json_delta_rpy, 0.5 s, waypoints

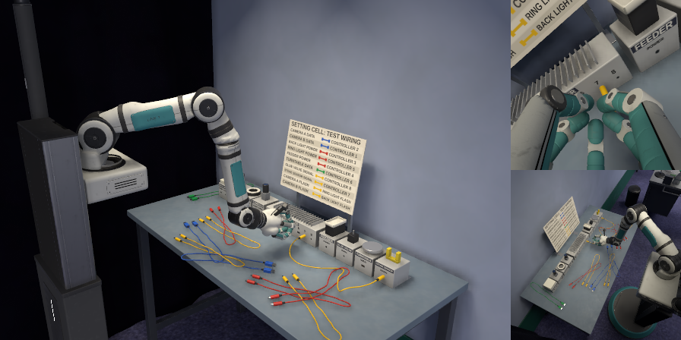R 660 -242 920, 90 -1 -44, -44 0 -90, 16, tips 0 -17 145, 15 -5 145, 9 12 145, -9 13 144, -15 -5 145. Base. Camera -463 -1445 1748, 59 73 -34, 78 -63 0

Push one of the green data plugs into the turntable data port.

{"arm": {"position": {"x": -0.1, "y": -2.3, "z": -0.6}, "rotation": {"roll": 0.1, "pitch": 0.1, "yaw": 0.1}, "grip": 0.14, "thumb": {"thumb_x": 0.0, "thumb_y": -1.6, "thumb_z": 1.5}, "index": {"index_x": 2.5, "index_y": -0.9, "index_z": 2.1}, "middle": {"middle_x": 2.1, "middle_y": 2.7, "middle_z": 2.2}, "ring": {"ring_x": -1.9, "ring_y": 2.6, "ring_z": 2.3}, "little": {"little_x": -2.5, "little_y": -0.9, "little_z": 2.1}}, "base": {"forward": 2.2, "left": 8.8, "turn_left": 0.0}}
